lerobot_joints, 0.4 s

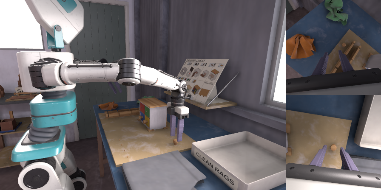R joints 94 29 -116 56 107 -73 -156, 601 -275 58, 0 0 -100, 0 -100 0, 52. L joints 96 80 -92 130 67 -81 -81, 448 362 182, 45 14 -88, 68 -69 24, 40. Torso joints 365. Base. Camera 168 -932 448, 35 91 -22, 93 -36 0
{"right_j1.pos": 94.0, "right_j2.pos": 28.7, "right_j3.pos": -115.5, "right_j4.pos": 56.1, "right_j5.pos": 106.6, "right_j6.pos": -73.0, "right_j7.pos": -155.7, "right_grip.pos": 40, "left_j1.pos": 95.9, "left_j2.pos": 79.9, "left_j3.pos": -91.8, "left_j4.pos": 129.6, "left_j5.pos": 67.5, "left_j6.pos": -81.5, "left_j7.pos": -80.9, "left_grip.pos": 31, "t1.pos": 364.7, "forward.pos": 0.0, "left.pos": 0.0, "turn_left.pos": 0.0}

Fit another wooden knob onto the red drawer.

{"right_j1.pos": 93.7, "right_j2.pos": 28.7, "right_j3.pos": -115.5, "right_j4.pos": 56.0, "right_j5.pos": 106.4, "right_j6.pos": -72.6, "right_j7.pos": -155.6, "right_grip.pos": 40, "left_j1.pos": 95.9, "left_j2.pos": 79.9, "left_j3.pos": -91.9, "left_j4.pos": 129.6, "left_j5.pos": 67.5, "left_j6.pos": -81.5, "left_j7.pos": -80.9, "left_grip.pos": 31, "t1.pos": 364.7, "forward.pos": 0.0, "left.pos": 0.0, "turn_left.pos": 0.0}
